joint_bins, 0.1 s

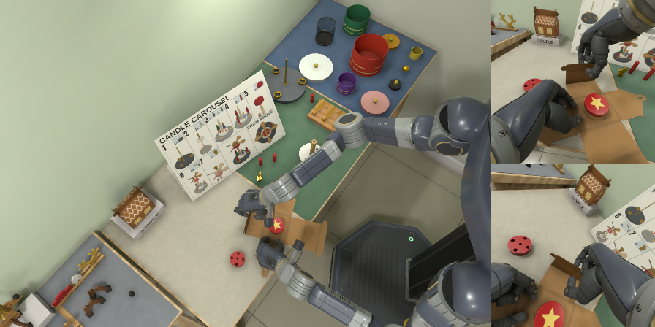R joints 12 57 -70 70 29 -70 60, 595 -1 54, -7 14 -99, 100 -6 -8, 10, tips 17 30 105, 18 65 106, 6 44 69, -10 41 62, -21 40 56. L joints 54 25 -75 87 50 -46 22, 518 55 15, -3 -65 -76, -100 5 0, 9, tips 15 -29 124, 15 -64 126, 6 -44 74, -10 -40 66, -21 -39 60. Torso joints 497. Base. Camera 469 409 1363, 13 -41 -90, -98 -18 -5

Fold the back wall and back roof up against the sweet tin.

128 128 127 128 126 128 129 10 128 130 128 128 127 128 128 128 128 128 128 128 128 128 128 128 128 128 128 128 128 128 22 128 128 128 128 128 128 128 128 128 128 128 128 128 128 128 128 128 128 128
